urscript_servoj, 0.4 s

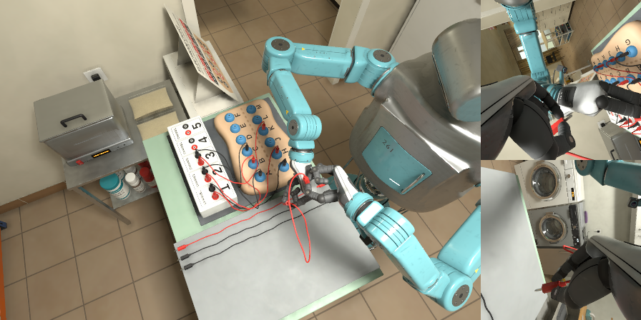R joints 105 44 -88 116 75 -48 -21, 519 -71 1096, 60 0 -80, 2 100 1, 0, tips 9 37 123, 18 56 125, 7 45 63. L joints 78 15 -40 97 95 -69 -91, 490 -68 1219, 58 -68 -44, 76 65 0, 2, tips 18 -34 106, 19 -56 107, 7 -45 63. Torso joints 304. Base. Camera 757 87 1896, -22 -39 -89, -83 56 -3
servoj([1.8335, 0.7708, -1.5360, 2.0256, 1.3150, -0.8340, -0.3632]) # right
rq_move(255) # right
set_thumb([0.009, 0.037, 0.123]) # right
set_index([0.018, 0.056, 0.125]) # right
set_middle([0.007, 0.045, 0.063]) # right
servoj([1.3664, 0.2641, -0.6899, 1.7013, 1.6580, -1.2055, -1.5894]) # left
rq_move(251) # left
set_thumb([0.018, -0.034, 0.106]) # left
set_index([0.019, -0.056, 0.107]) # left
set_middle([0.007, -0.045, 0.063]) # left
set_torso([0.304])
set_base([0.000, 0.000, 0.0000])

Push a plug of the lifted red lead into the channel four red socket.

servoj([1.7691, 0.6532, -1.5736, 2.0416, 1.1212, -0.8323, -0.2010]) # right
set_thumb([0.017, 0.057, 0.116]) # right
set_index([0.020, 0.035, 0.115]) # right
servoj([1.5202, 0.2895, -0.6678, 1.7145, 1.6260, -1.2477, -1.3632]) # left
rq_move(254) # left
set_thumb([0.019, -0.045, 0.101]) # left
set_index([0.021, -0.046, 0.100]) # left
set_base([0.000, 0.000, 0.0002])
